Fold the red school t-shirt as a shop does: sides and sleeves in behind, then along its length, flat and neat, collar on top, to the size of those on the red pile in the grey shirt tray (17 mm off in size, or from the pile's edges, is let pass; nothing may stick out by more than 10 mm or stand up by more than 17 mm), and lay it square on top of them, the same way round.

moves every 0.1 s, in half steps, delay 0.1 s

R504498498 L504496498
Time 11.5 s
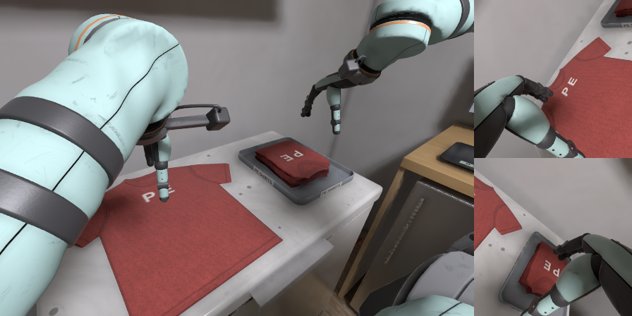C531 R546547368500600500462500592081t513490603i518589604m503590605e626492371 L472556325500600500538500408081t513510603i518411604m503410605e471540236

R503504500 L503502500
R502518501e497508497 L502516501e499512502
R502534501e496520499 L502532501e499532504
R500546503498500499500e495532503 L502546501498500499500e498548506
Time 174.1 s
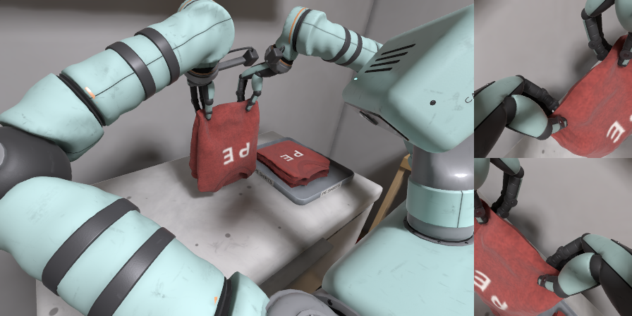C531 R508548391488599491430498571004t515532604i520548605m504548605e598526402 L485548374513599510548502412003t514467603i518451605m503452605e450534293

R509498502499500502500 B500464500
R516498509 B500452500
B499445500
B499443501
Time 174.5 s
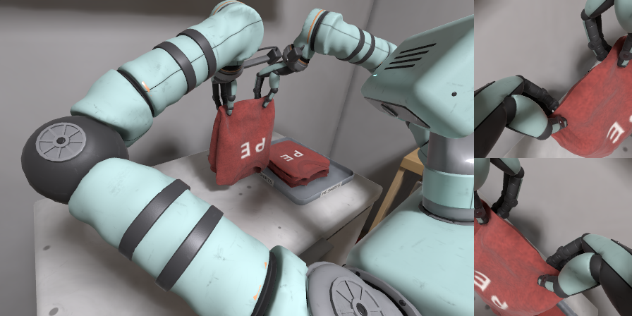C531 R525549404487599490430498571004t515532604i520548605m504548606e616527415 L502548387513599509548502412003t514467603i518451605m503452605e467534306

B500447501
B500454500
L494498495 B500465500
B500479500
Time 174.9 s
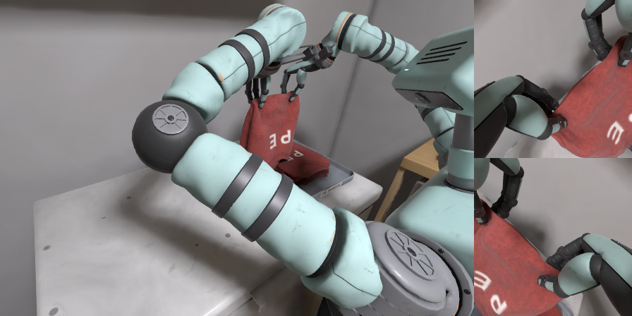C531 R540549415487599490430498571004t515532604i520548605m504548605e629526424 L517548398512599509548502412003t514467603i518451605m503452605e480534315

hold
hold
hold
hold
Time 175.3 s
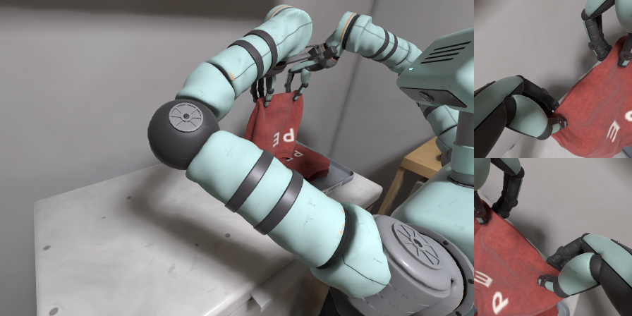C531 R542548416487599490430498571004t515532604i520548605m504548605e632526427 L519548399513599510548502412003t514467603i518451605m503452605e485534318

hold
hold
hold
hold
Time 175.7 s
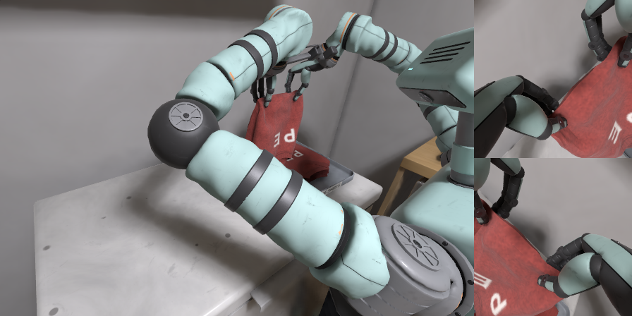C531 R542549417487599490430498571004t515532604i520548605m504548605e633526428 L519548400513599509548502412003t514467603i518451605m503452605e485534318

hold
hold
hold
hold
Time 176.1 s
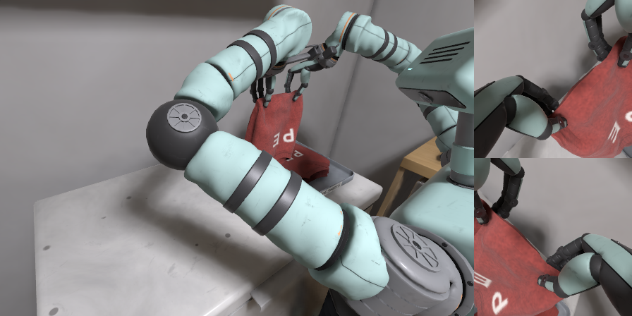C531 R542549417487599490430498571004t515532604i520548605m504548605e633526428 L519548399513599509548502412003t514467603i518451605m503452605e485534318

hold
hold
hold
hold
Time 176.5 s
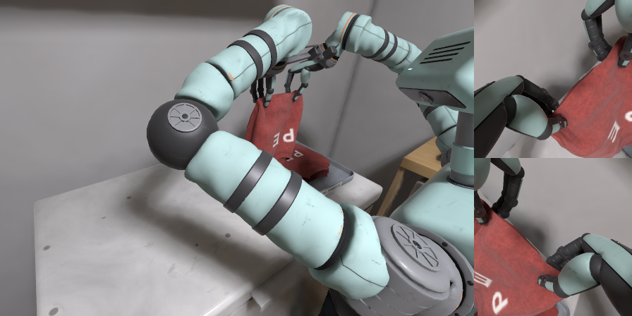C531 R542549417487599490430498571004t515532604i520548605m504548605e633526428 L519548399513599509548502412003t514467603i518451605m503452605e485534318

hold
hold
hold
R501492498 L501492498
R503484497 L501486498
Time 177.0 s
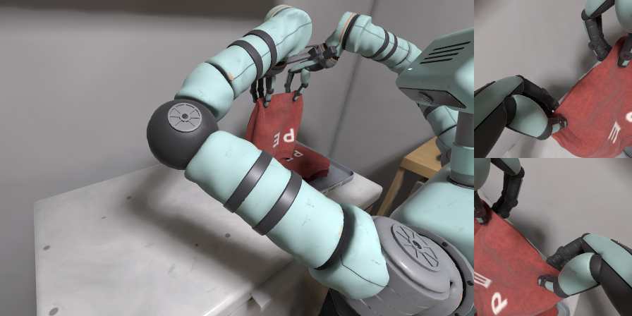C531 R542548417487599490430498571004t515532604i520548605m504548605e633526427 L519548400513599509548502412003t514467603i518451605m503452605e485534318

R503478497500502500500 L503478497
R504474495 L505474497500502500500
R505474497 L504474498
R505474497501502498500 L504474498502502501500
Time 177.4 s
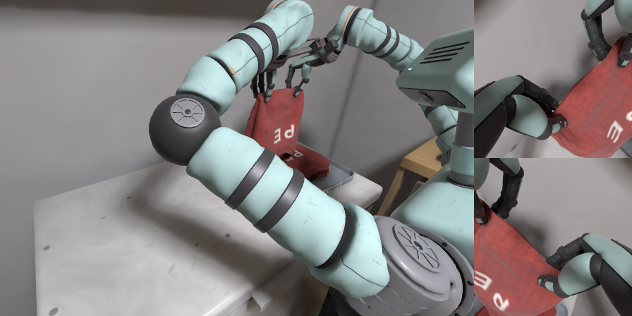C531 R542545416487599490430498572004t515532604i520548605m504548605e632525426 L519545399513599509547502412003t514467603i518451605m503452605e486532319

R507476495 L505476497
R508476494 L508478494
R512478492 L512478492
R516480490 L516480490
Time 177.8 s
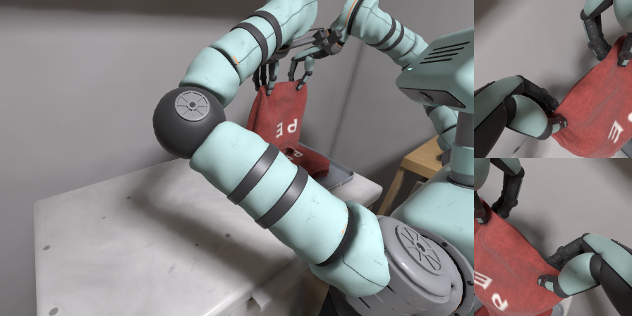C531 R544540416488599491431498572004t515532604i520548605m504548606e633522424 L520539399512599510546503412003t514467603i518451605m503452605e488529319

R516484490 L515484492
R514488493 L514488493
hold
hold
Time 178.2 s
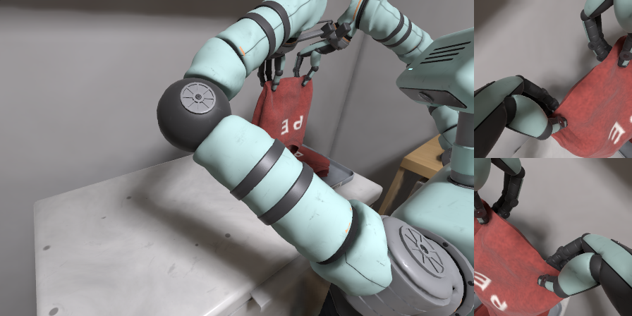C531 R546537414488599491431498572004t515532604i520548605m504548606e634520424 L523537398512599510547503412003t514467603i518451605m503452605e489528319

R501496498
hold
hold
hold
